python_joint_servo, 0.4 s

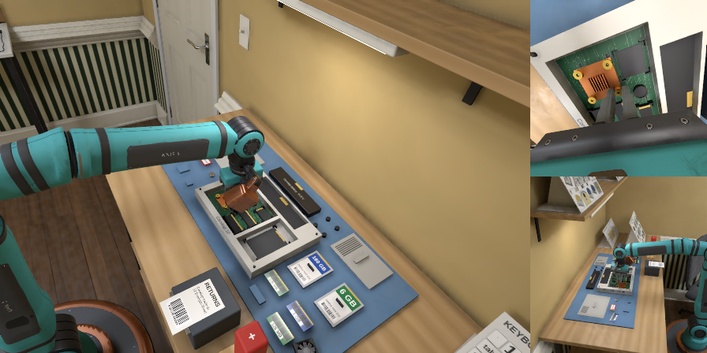R joints 17 -1 102 0 79 94, 625 -175 49, 1 0 -100, 93 -37 0, 13. Base. Camera 134 -617 743, 60 44 -67, 65 -75 8
arm.servo_j([0.301, -0.010, 1.773, 0.002, 1.370, 1.646])
arm.gripper.move(0.013)
base.move(0.000, 0.000, 0.000)

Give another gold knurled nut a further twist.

arm.servo_j([0.301, -0.005, 1.767, 0.005, 1.375, 1.051])
arm.gripper.move(0.028)
